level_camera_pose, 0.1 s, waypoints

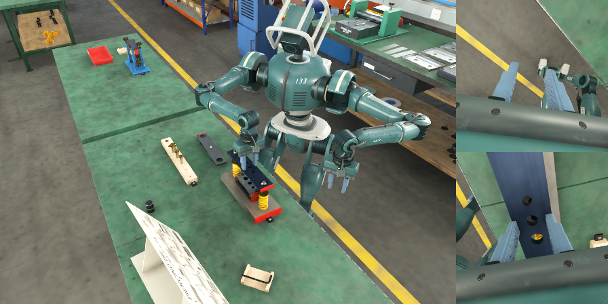R 49 900 1097, 1 100 0, -89 1 -46, 40. L 366 917 972, 0 100 0, -85 0 53, 40. Base. Camera 1067, -2 61 80, 100 4 0
R512725524501600500411501454040 L591729493500600500415500553040 B500500500

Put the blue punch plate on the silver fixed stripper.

R512730524500600501411501454040 L591729493500600500415500552040
